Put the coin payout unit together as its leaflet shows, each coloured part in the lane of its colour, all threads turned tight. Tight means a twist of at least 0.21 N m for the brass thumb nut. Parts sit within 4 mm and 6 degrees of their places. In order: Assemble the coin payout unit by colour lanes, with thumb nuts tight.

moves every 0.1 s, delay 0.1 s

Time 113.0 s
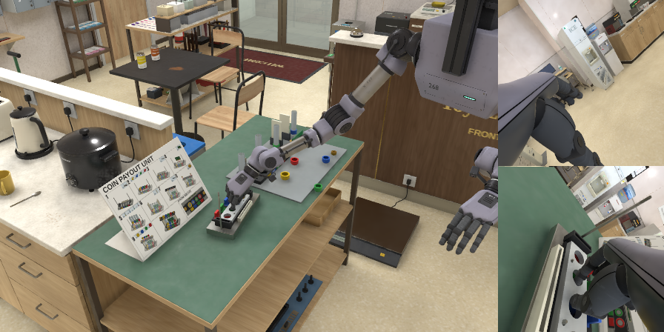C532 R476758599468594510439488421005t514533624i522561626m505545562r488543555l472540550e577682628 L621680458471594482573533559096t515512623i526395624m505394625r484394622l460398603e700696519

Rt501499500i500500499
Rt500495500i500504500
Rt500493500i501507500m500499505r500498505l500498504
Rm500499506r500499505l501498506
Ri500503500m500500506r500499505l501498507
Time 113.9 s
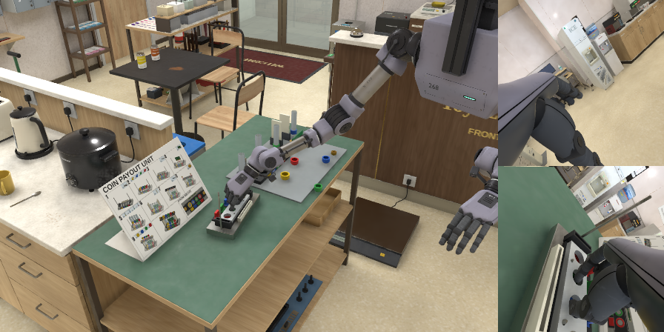C532 R476758599468594510439488421015t515525624i522567625m505544573r489540565l473538559e577682628 L621680458471594482573533559096t515512623i526395624m505394625r484394622l460398603e700696519

Rr500500501
hold
R500496500
R500489500
R500484500
R500481501
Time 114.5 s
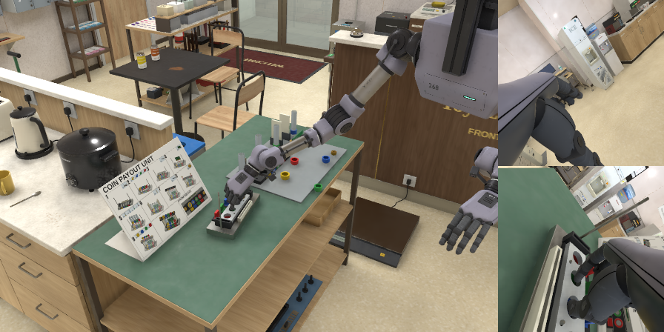C532 R476756599468594510439488421015t515525624i522567625m505544574r489540566l473538559e578682629 L621680458471594482573533559096t515512623i526395624m505394625r484394622l460398603e700696519

R500484500
R500491500
hold
hold
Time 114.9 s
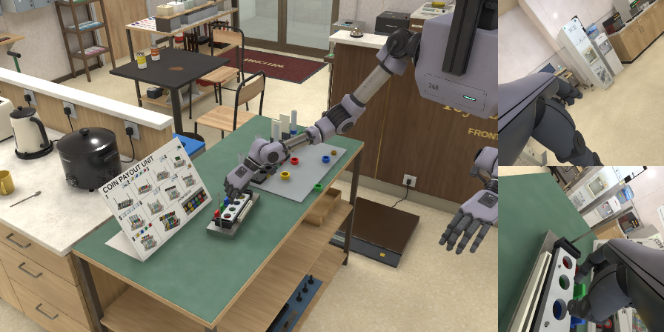C532 R476750599468594510439488421015t515525624i522567625m505544574r489540566l473538559e580683633 L621680458471594483573533559096t515512623i526395624m505394625r484394622l460398603e700696519

hold
hold
hold
R500500499
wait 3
Ri500501501m500500501
Rt500492502i501510503m500501510
Rt500479502i502521502m500507529
